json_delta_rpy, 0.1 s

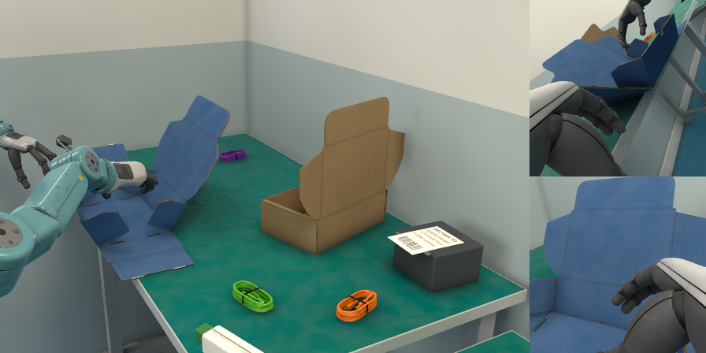R 540 198 895, -10 71 -70, 97 23 10, 61, tips 15 10 125, 21 85 126, 5 86 126. L 331 495 831, 36 -23 -90, -76 49 -43, 70, tips 18 1 124, 21 -77 125, 4 -89 125. Base. Camera 551 -1036 1374, 22 91 -35, 97 -23 0

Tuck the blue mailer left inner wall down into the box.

{"right": {"position": {"x": 3.1, "y": -5.6, "z": 6.4}, "rotation": {"roll": 3.6, "pitch": 1.3, "yaw": 0.3}, "grip": 0.58, "thumb": {"thumb_x": 0.0, "thumb_y": 1.7, "thumb_z": -0.1}, "index": {"index_x": 0.0, "index_y": -1.1, "index_z": 0.0}}, "left": {"position": {"x": -2.2, "y": -15.2, "z": 0.4}, "rotation": {"roll": -1.3, "pitch": -2.0, "yaw": -0.3}, "grip": 0.56, "thumb": {"thumb_x": 0.6, "thumb_y": -4.1, "thumb_z": 0.4}, "index": {"index_x": -0.2, "index_y": 2.5, "index_z": 0.0}, "middle": {"middle_x": 0.0, "middle_y": 4.2, "middle_z": 0.2}}}
